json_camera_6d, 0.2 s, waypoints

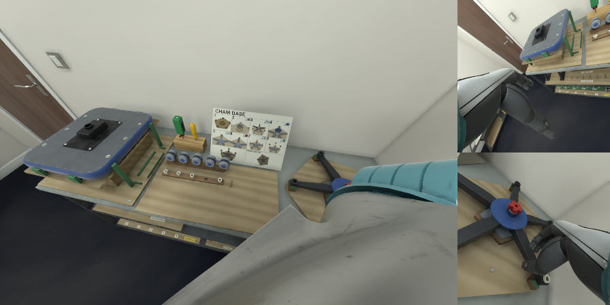R 614 246 574, -1 68 73, 35 -69 64, 31, tips 15 24 124, 21 70 125, 4 70 126. L -538 275 251, 0 67 74, 56 62 -55, 96, tips 15 12 123, 21 -106 124, 4 -106 125. Base. Head -34 48. Camera 720, 0 -67 -74
{"right": {"position": [0.614, 0.246, 0.574], "rotation": [-0.937, -0.261, 0.231, 0.349, -0.686, 0.639], "gripper": 0.031, "thumb": [0.015, 0.024, 0.124], "index": [0.021, 0.070, 0.125], "middle": [0.004, 0.070, 0.126]}, "left": {"position": [-0.538, 0.275, 0.251], "rotation": [0.828, -0.416, 0.375, 0.560, 0.616, -0.554], "gripper": 0.096, "thumb": [0.015, 0.012, 0.123], "index": [0.021, -0.106, 0.124], "middle": [0.004, -0.106, 0.125]}, "base": [0.000, 0.000, 0.000], "head": [-0.595, 0.838]}

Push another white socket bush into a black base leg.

{"right": {"position": [0.498, 0.218, 0.596], "rotation": [-0.991, -0.106, 0.081, 0.133, -0.727, 0.674], "gripper": 0.033, "thumb": [0.015, 0.024, 0.124], "index": [0.021, 0.070, 0.125], "middle": [0.004, 0.070, 0.126]}, "left": {"position": [-0.537, 0.275, 0.251], "rotation": [0.828, -0.416, 0.375, 0.560, 0.616, -0.554], "gripper": 0.096, "thumb": [0.015, 0.012, 0.123], "index": [0.021, -0.106, 0.124], "middle": [0.004, -0.106, 0.125]}, "base": [0.000, 0.000, 0.000], "head": [-0.593, 0.838]}
